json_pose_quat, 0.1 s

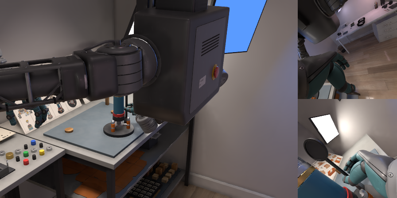R 427 -431 110, 98 -13 -16, -14 -99 -1, 15, tips 16 33 124, 24 63 125, 7 63 125, -10 40 66. L 368 236 321, -1 1 -100, 91 41 0, 58, tips 15 -10 124, 24 -83 125, 6 -84 125, -10 -40 66. Base. Camera -336 830 738, 42 -83 -37, -88 -47 3
{"right": {"position": [0.427, -0.431, 0.110], "rotation": [0.040, 0.758, -0.056, 0.648], "gripper": 0.015, "thumb": [0.016, 0.033, 0.124], "index": [0.024, 0.063, 0.125], "middle": [0.007, 0.063, 0.125], "ring": [-0.010, 0.040, 0.066]}, "left": {"position": [0.368, 0.236, 0.321], "rotation": [0.004, -0.544, -0.839, -0.002], "gripper": 0.058, "thumb": [0.015, -0.010, 0.124], "index": [0.024, -0.083, 0.125], "middle": [0.006, -0.084, 0.125], "ring": [-0.010, -0.040, 0.066]}, "base": [0.000, 0.000, 0.000]}

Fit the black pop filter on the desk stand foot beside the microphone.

{"right": {"position": [0.420, -0.429, 0.111], "gripper": 0.017, "thumb": [0.015, 0.030, 0.125], "index": [0.024, 0.063, 0.126], "middle": [0.006, 0.063, 0.126], "ring": [-0.010, 0.040, 0.065]}, "left": {"index": [0.024, -0.084, 0.126], "middle": [0.005, -0.084, 0.126]}}
